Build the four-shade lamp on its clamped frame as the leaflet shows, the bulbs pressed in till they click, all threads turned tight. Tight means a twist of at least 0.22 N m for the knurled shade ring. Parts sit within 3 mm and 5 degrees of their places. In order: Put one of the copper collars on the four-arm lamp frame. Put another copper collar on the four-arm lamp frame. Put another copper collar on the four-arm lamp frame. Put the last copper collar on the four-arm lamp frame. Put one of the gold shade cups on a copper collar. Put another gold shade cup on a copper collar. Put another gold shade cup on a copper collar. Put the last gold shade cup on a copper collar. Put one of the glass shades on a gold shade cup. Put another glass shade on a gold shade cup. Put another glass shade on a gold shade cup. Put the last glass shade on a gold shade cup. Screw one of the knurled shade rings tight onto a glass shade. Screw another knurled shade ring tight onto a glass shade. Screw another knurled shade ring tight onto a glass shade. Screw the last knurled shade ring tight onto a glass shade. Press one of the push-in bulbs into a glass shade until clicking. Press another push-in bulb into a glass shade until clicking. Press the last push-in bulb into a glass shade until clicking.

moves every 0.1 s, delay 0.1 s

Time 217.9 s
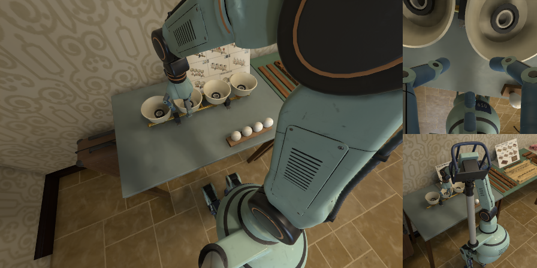C562 R485608341499600500600501506063t500461646i534519646m465520647e532508281 E478562

R551510486500495499500
R549513486500495499500i500501500
R548515486500496499500
R549515486500496499500
R549514486500495499500
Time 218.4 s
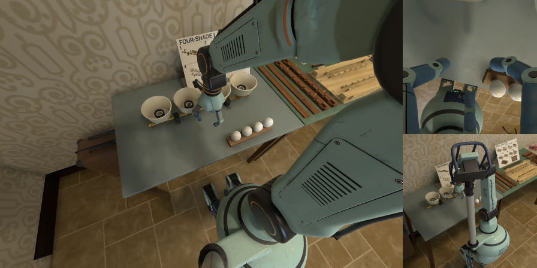C562 R513615333499600500599501515063t500461646i534520646m465520647e542503269 E478562

R550515486500495500500
R548515487500496499500
R545515487500496499500
R535516490500496499500
R523516494
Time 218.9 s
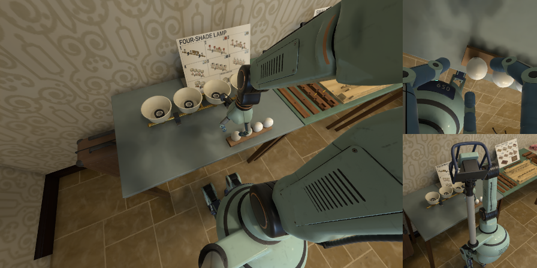C562 R538623325499600500597501523063t500461646i534520646m465520647e545501262 E478562

R510510498
hold
R501500500
R500500500
R500502500t500504500i496498500m504498500
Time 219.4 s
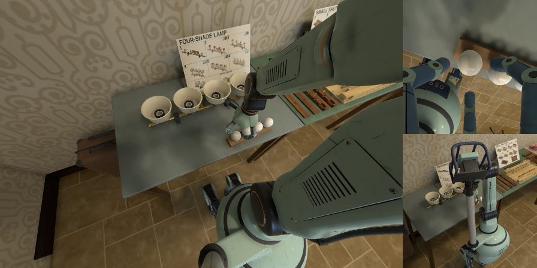C562 R543627324500600500597500524063t500461646i534520646m465520647e544502264 E478562

R499511500
R499519500499499500500t500504500i496498500m504498500
R499521500t500504500i497498500m504498500
R500519500t500504500i497497500m504498500
R500514499501500500500t500504500i497498500m504498500
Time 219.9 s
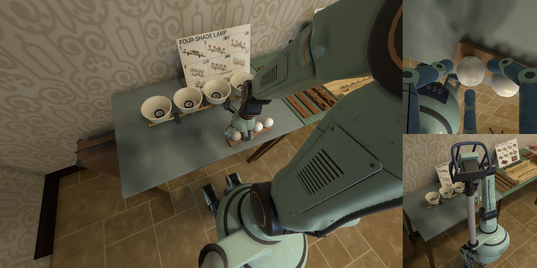C562 R542635324500600499597500525052t500466646i529517646m470517647e543503271 E478562

R500508500t500504500i496498500m504497500
Rt500504500i496498500m504497500
Rt500504500m504497500
Rt500504500i497498500m504498500
Rt500502500i496498499m505498499
Rt500509497i487492495m514492494
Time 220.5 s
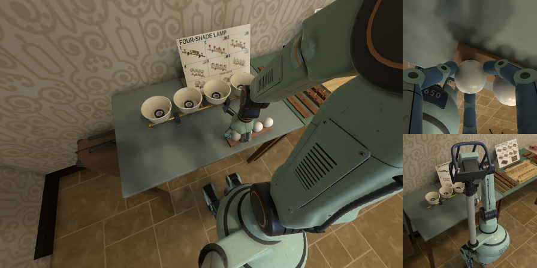C562 R542638324500600500597500525041t500472646i525515647m475514647e543504274 E478562

Rt500516493i478487489m522487488
R500499500t500519492i476487488m524486487
R500491500t500516493i480489490m520489490
R499481501t500517493i478488489m521488489
R496468503t500518492i477487488m522487488
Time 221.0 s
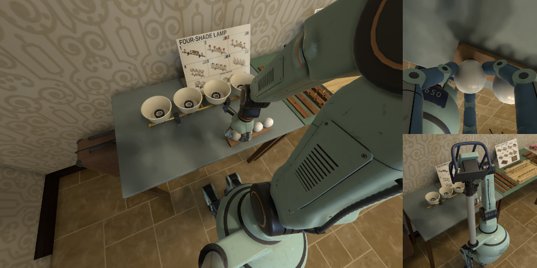C562 R542636324500600500597500525037t500473646i524514646m477513646e543503272 E478562

R490460507
R479462515
R469467523
R465471526
R463471526
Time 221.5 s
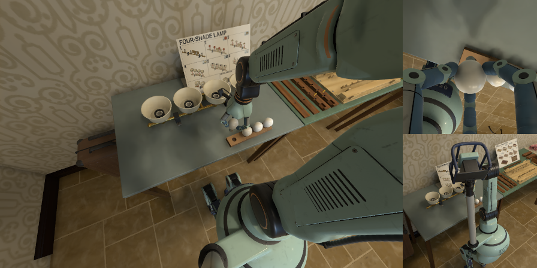C562 R534617330500600500597500525037t500474646i524514646m477513646e545501262 E478562

R464471525
R465471525
R464471526
R463473526
R462475527
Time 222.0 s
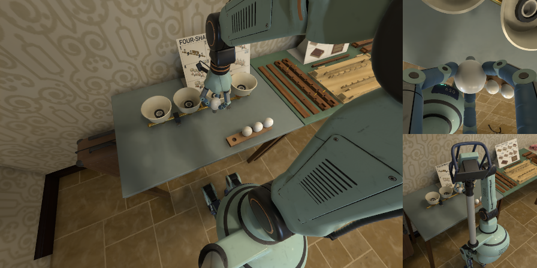C562 R514601344501600500597499525037t500474646i524514646m477513646e542503271 E478562

R461481528
R463499527
R463517527
R468531523
R476537517
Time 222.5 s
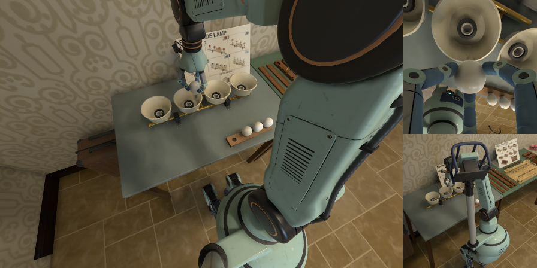C562 R493596360500600499597500525037t500474646i524514646m477513646e532510287 E478562

R486535510
R495528504
R499516500
hold
hold
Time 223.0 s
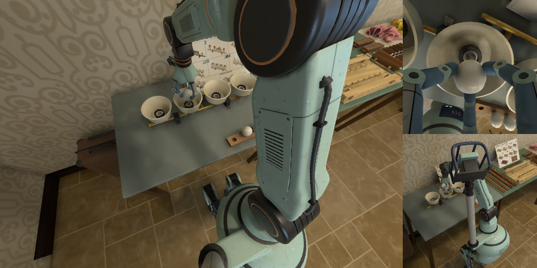C562 R486612365500600499597500525037t500474646i524514646m477513646e526516296 E478562

R501500500
hold
hold
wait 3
R500504500
R499508500m522486488
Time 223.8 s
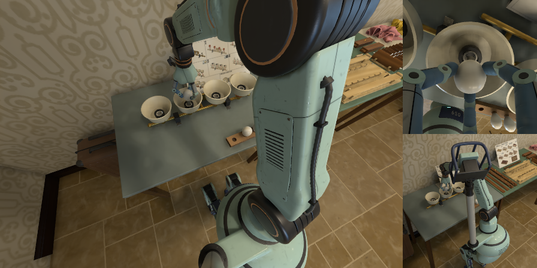C562 R486612365500600500597500525037t500474646i524514646m477513646e526516296 E478562

R499510501
R500510500
R501511499
R501511499
R501510500
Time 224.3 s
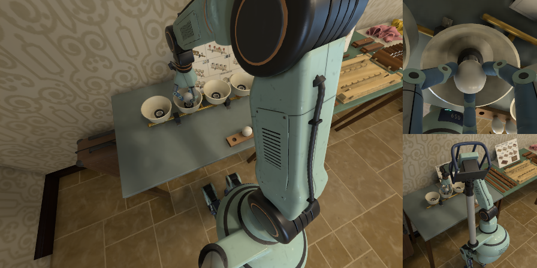C562 R486617365500600500597500525037t500474646i524514646m477513646e525517297 E478562

R501509500
R500509500
R500509500
R500509500
hold
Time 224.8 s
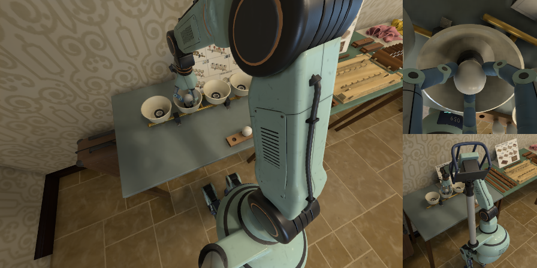C561 R486620365499600500597501525037t500473645i523514645m477513646e525518298 E478562

R500502500
R500497500
R500496500
Rt500517493m523487488
hold
hold
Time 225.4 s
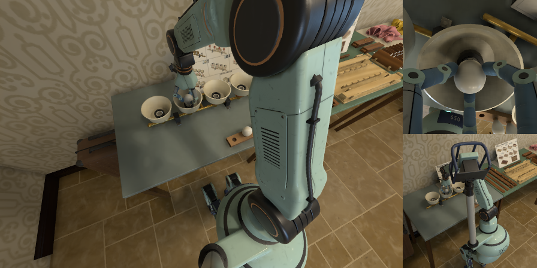C562 R486619365500600500597500525037t500473645i523514646m477513646e525517298 E478562

R500496500t500509497i488493495m512493495
R500493500t500500499i499500500m500499500
R500483500t500498500i502501500m498501500
R501473499t500496500i504502500m496502500
R507465496t500489501i510505500m490506500
R515461493t500490501i509505501m491506500
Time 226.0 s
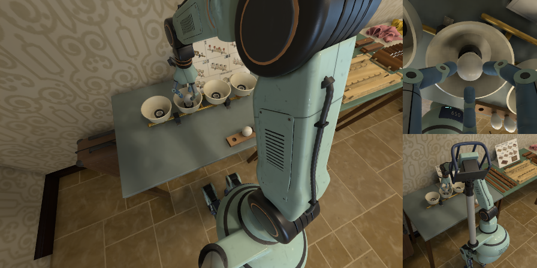C562 R487610365500600500597500525043t500470646i526515646m474514646e526516296 E478562

R528472487m493505500
R540490481t500497500i504502500
R545501478t500498500i502501500
R546506478
R546509478
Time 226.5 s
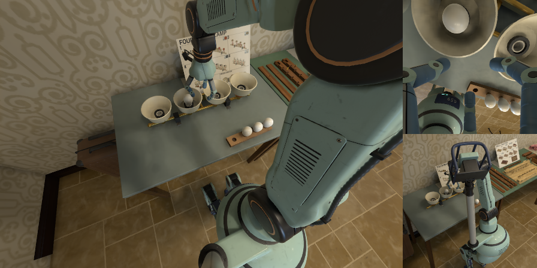C562 R505602355499600500597501525063t500461646i534520646m466520646e536507283 E478562

R546511478
R545513479
R544515479
R543516479
R542516480
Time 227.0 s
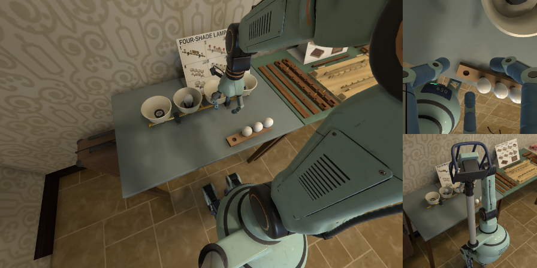C562 R530609343499600500597501525063t500460646i534520646m466520646e543503270 E478562

R542516480
R543517480
R541520480
R536523483
R521524490
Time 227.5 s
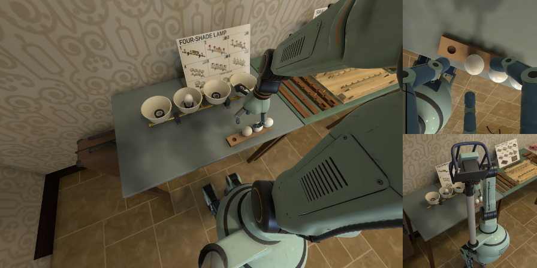C562 R553619331499600500597501525063t500460646i534520646m466520646e544502264 E478562

R509523496
R502515499
hold
hold
hold
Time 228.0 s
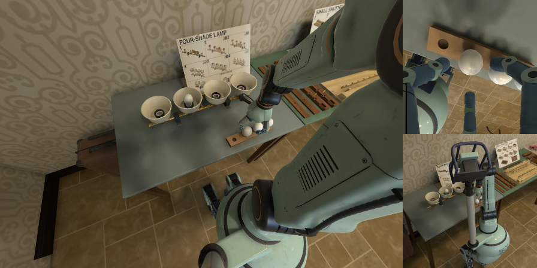C562 R557627329500600500597500525063t500460646i534520646m466520646e544503270 E478562

hold
hold
R500511501t500504500i496498500m504498500
R499521501
R499523501t500504500i496497500m504498500
R500519500501500500500t500504500i496497500m504498500
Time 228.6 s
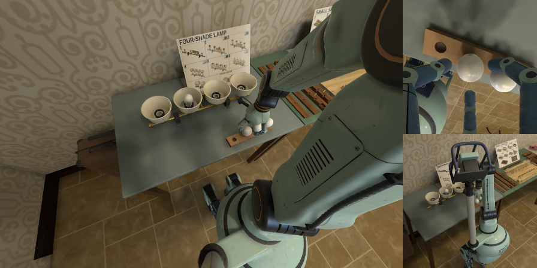C562 R557632330500600500597500525056t500464646i531518646m469518646e545504274 E478562

R500514499t500504500i496498500m504497500
R500508500t500504500i496498500
Rt500504500i496498500m504498500
R500501500t500504500i496498500m504498500
Rt500504500i496498500m504498500
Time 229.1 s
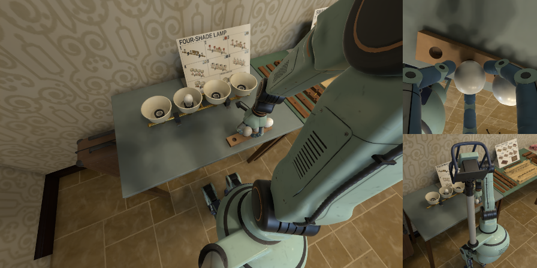C562 R557638330500600500597500525044t500470646i526515646m474515646e545505279 E478562

Rt500504500i496498500m504498500
Rt500503499i495497498m504497498
Rt500510496i486492494m514492494
R500499500t500517493i478487489m522487489
R500491500t500519492i476486487m524486488
R499480501m523487488
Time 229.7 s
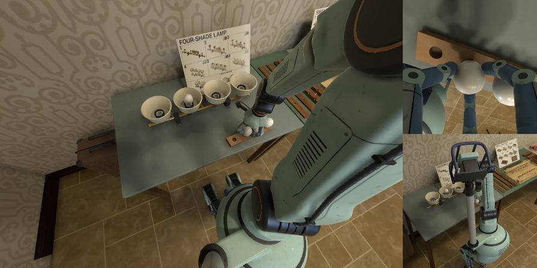C562 R557638330500600500597500525038t500473646i523513646m476514646e545505279 E478562

R495469507i478487488
R490462514
R484461522
R479465530
R476467533
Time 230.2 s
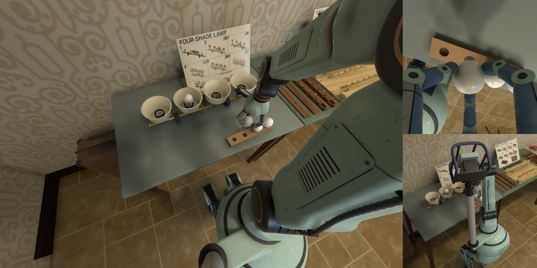C562 R552621336500600501597499525037t500473646i523513646m477514646e544503269 E478562

R475467533
R476468532
R476468533
R476470534
R474474535
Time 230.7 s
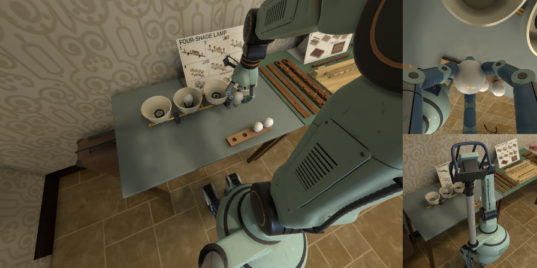C562 R539602354501600500597499525037t500473646i523513646m477514646e543504275 E478562

R473491537
R473509538
R476525534
R479534528
R486534517
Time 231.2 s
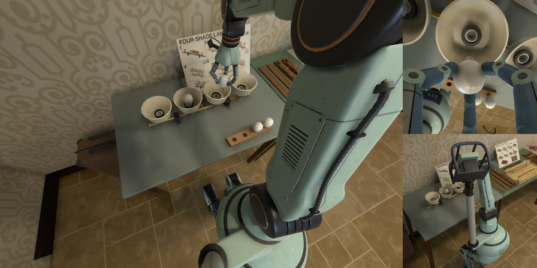C562 R526600374501600500597499525037t500473646i523513646m477514646e539511292 E478562

R494528509
R498515503
hold
R500501499
hold
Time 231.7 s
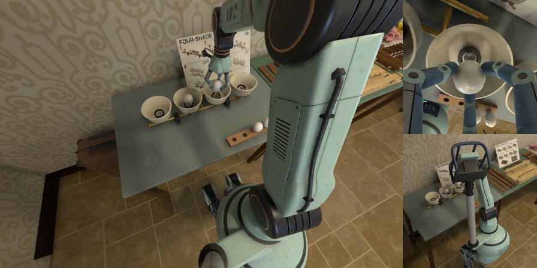C562 R522612379500600500597500525037t500473646i523513646m477514646e537516300 E478562

R500501500
R500504500
R500508500
R500510500
R500511500
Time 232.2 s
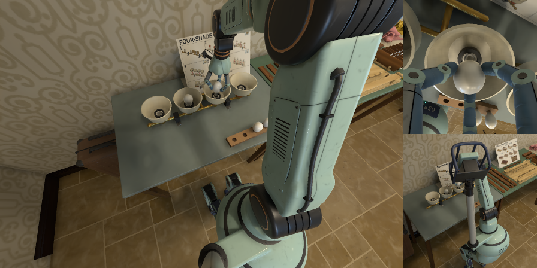C562 R522614379500600500597500525037t500473646i523513646m477514646e537516301 E478562

R501511499
R501510500
R501510500
R500509500
R500509500
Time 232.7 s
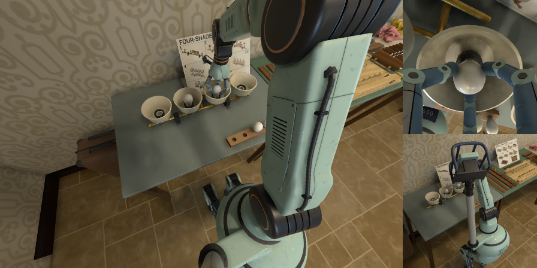C562 R522619379500600501597500525037t500473646i523513646m477514646e536517303 E478562

R500510500
hold
R500508500
R500503500
R500497501
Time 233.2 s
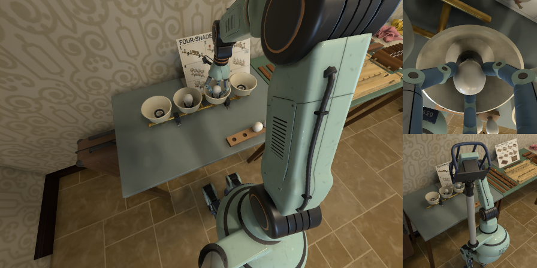C561 R522619379500600501597500525037t500473646i523513646m477514646e536518303 E478562

R500497501
R500497500
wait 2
Rt500509497i488493495m512493495
R500494500t500499500i499500500m501500500
R500482500t500498500i502501500m498501500
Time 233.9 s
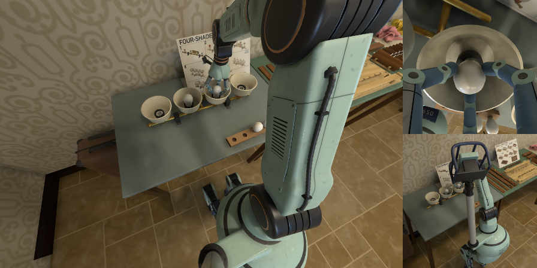C562 R522619379500600500597500525038t500473646i523513646m476514646e536517302 E478562

R502471499500501500500t500496500i504502500m496502500
R509463495500503500500t500489500i511506500m490505500
R518460491499506500500m491505500
R531474483499510500500t500493500i508504500
R541494477499513500500m497502500
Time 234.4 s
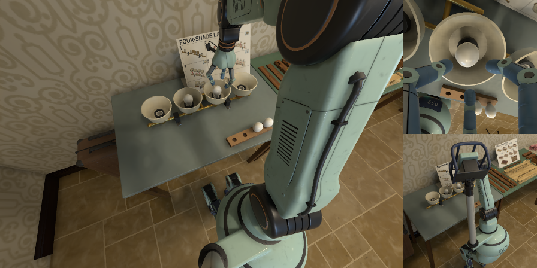C562 R526603376500600501598500520056t500463646i531518646m469518646e539513295 E478562

R546506475500515500500
R546512475500515499500
R545515474499515499500
R545516474499515500500
R545517475499515500500
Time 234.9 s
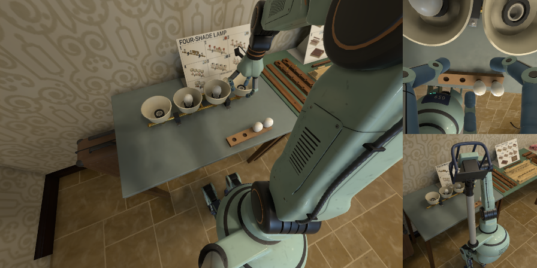C562 R550605363499600501600501493063t500461646i534520646m466520646e545507284 E478562

R545517475499514499500
R545518475500514499500
R544518476500514499500
R543520476499514499500
R538523479499513499500
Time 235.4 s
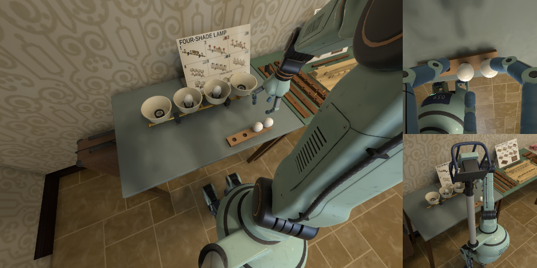C562 R574615348499600501594501466063t500461646i534520646m466520646e548505280 E478562

R525526486500508499500
R510524494500503499500
R502515498
hold
hold
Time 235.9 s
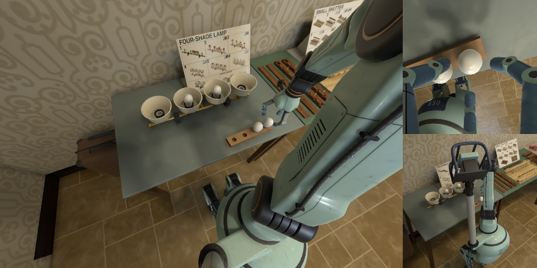C562 R586627342499600500589501454063t500461646i534520646m466520646e553507285 E478562

hold
R500500501
R500502501t500504501i496498501m504498501
R499511501
R498520501500500499500t500504500i496498500m504497500
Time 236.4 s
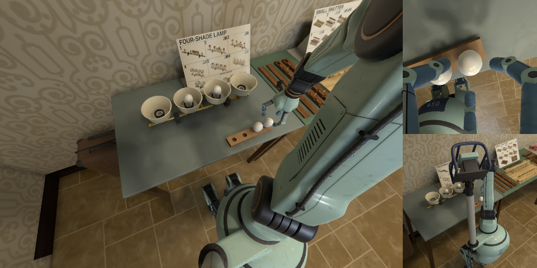C562 R586628342500600500589500454059t500463647i533519647m468519647e553507286 E478562

R499522502t500505500i495497500m505497500
R500519501t500505500i495497500m505497500
R500513500t500505500m505497500
R500508499t500505500i495497500m505497500
R500504500t500505500i495497500m505497500
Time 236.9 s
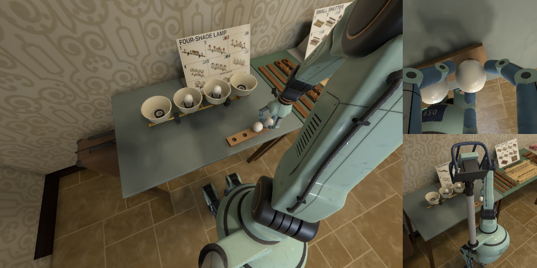C562 R585637342500600500589500454044t500470647i527515647m474515647e555510292 E478562

Rt500505500i495497500m502499500
Rt500504499i494497498m506496498
Rt500511496i485491493m516491493
Rt500518492i477486487m524486487
Rt500519491i476486487m526486486
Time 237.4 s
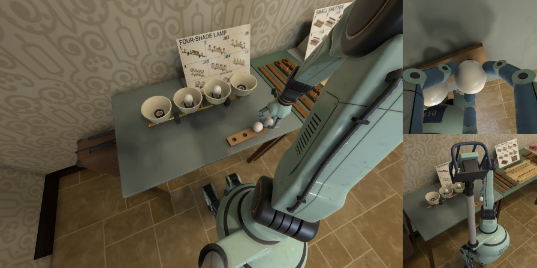C562 R585638342500600500589500454038t500473647i524514647m476513647e555511293 E478562

R500499500
R500491500m525486487
R499481501
R496470506
R493462513
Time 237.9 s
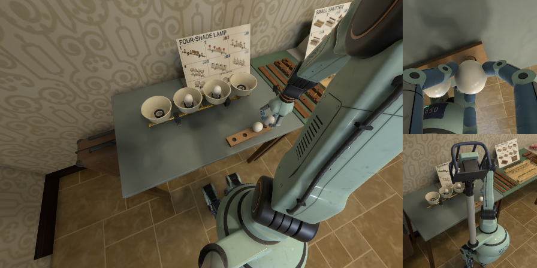C562 R585632343500600500589500454037t500474646i524514646m477513646e554509290 E478562

R488461522
R483464530
R481467533
R481466534
R481467533
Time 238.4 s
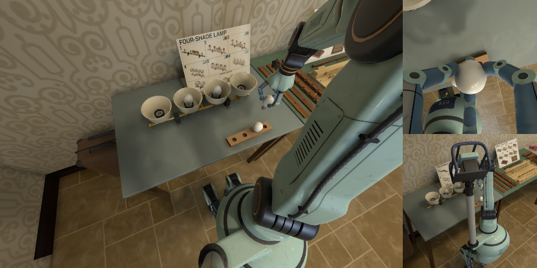C562 R577611357501600500589499454037t500474646i524514646m477513646e550507285 E478562

R481467534
R480469536
R479476536
R478493538
R477511539
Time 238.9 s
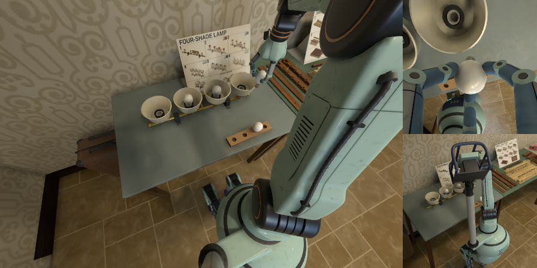C562 R566595377501600500589499454037t500474646i524514646m477513646e549511293 E478562

R479526536
R484533529
R490532517
R495526508m525487487
R498515503
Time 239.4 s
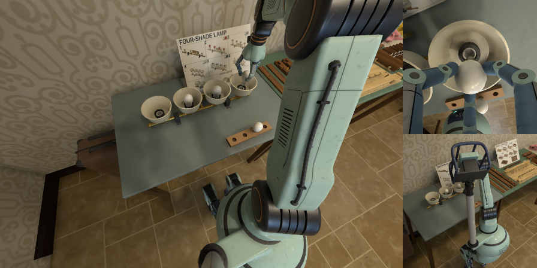C562 R557610392501600499589499454037t500474646i524514646m477513646e548521309 E478562

hold
hold
hold
R500504500
R500508500
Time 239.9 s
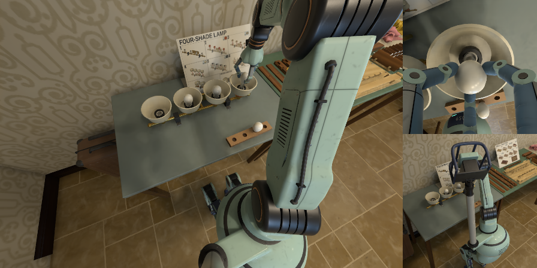C562 R557612393500600500589500454037t500474646i524514646m477514646e548522310 E478562

R500510500
R500510499
R500511499
R501511499
R501510499
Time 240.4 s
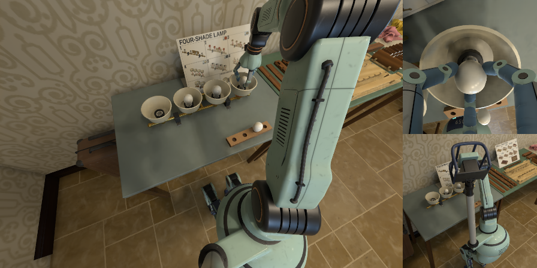C562 R557618392500600500589500454037t500474646i524514646m477514646e548523312 E478562

R500509499
R500509499
R500510500
hold
R500508500
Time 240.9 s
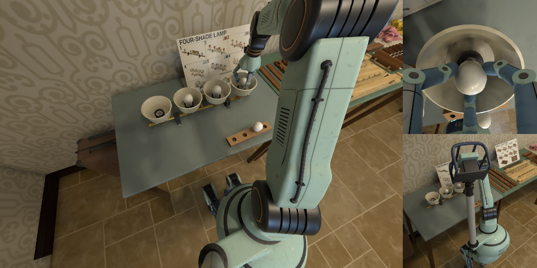C561 R557619392500600501589500454037t500474646i524514646m477513646e548524313 E478562

R500502500
R500497500
R500496500
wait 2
R500496500t500509497i487493495m513493495
R500493500t500500499i499500500m501500500
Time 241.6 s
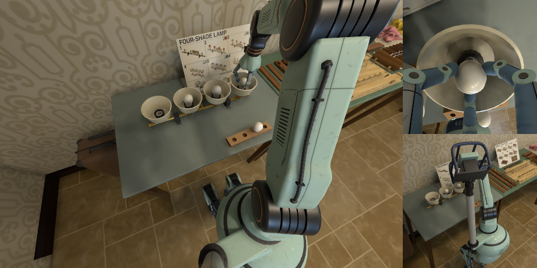C562 R557619392500600500589500454037t500474646i524514646m477513646e548524312 E478562

R500484500t500498500i502501500m498501500
R501474498t500496500i504502500m496502500
R503468489t500489501i510505500m490506500
R506468478t500489501i509505500m490506500
R509481466
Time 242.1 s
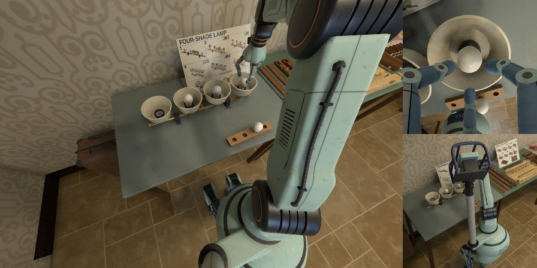C562 R558607389500600501589500454052t500466646i530517647m470517647e548520307 E478562

R512497457t500496500i503502500
R513508454
R513513454t500499500
R512516455499500500500
R512519456
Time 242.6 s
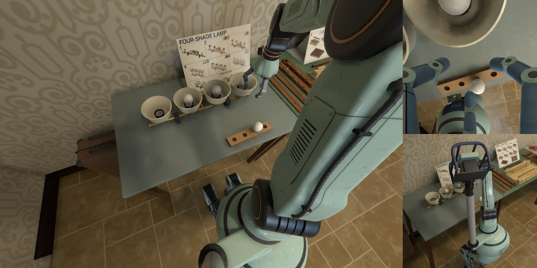C562 R564608365500600501589500454063t500460646i534520646m465520647e548509289 E478562

R511521456
R511521456
R511521458
R510522462
R507522475
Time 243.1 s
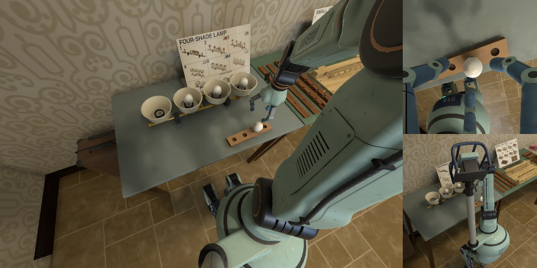C562 R570620341500600501589500454064t500460646i534520646m465520647e547504277 E478562

R504520487
R501512496
R500504499
hold
hold
R500500500
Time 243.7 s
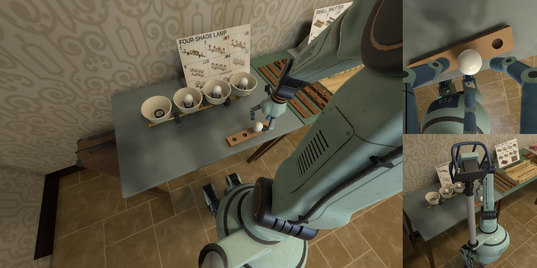C562 R571627336500600500589500454064t500460646i534520646m465520647e547505277 E478562

R500502500t500505500i496497500m504497500
R499511501
R498520502t500505500m505497500
R499522501t500505500i496498500m505498500
R500519500t500505500i496498500m505498500
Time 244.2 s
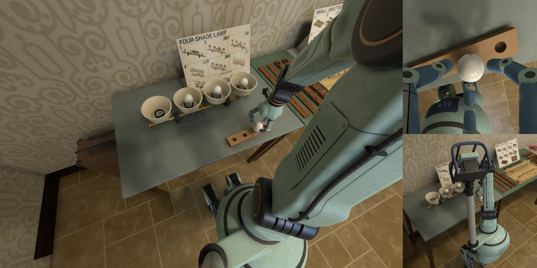C562 R571633336500600500589500454053t500466646i530517646m470517647e548506281 E478562

R500514499t500505500i496498500m505497500
R499508500t500505500i496498500m504497500
R499503500t500504500i496498500m504497500
R500501500t500504500i496498500m505497500
Rt500503499i496498499m505497498
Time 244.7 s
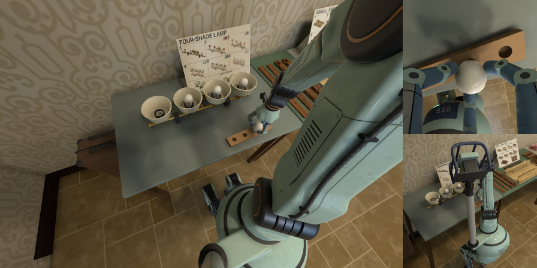C562 R571638336500600500589500454041t500472647i525515647m475514647e550508286 E478562

Rt500510496i487492494m514492494
Rt500517493i478487489m522487488
Rt500513495i482490492m518490492
R500499500m517491492
R500491500t500513495
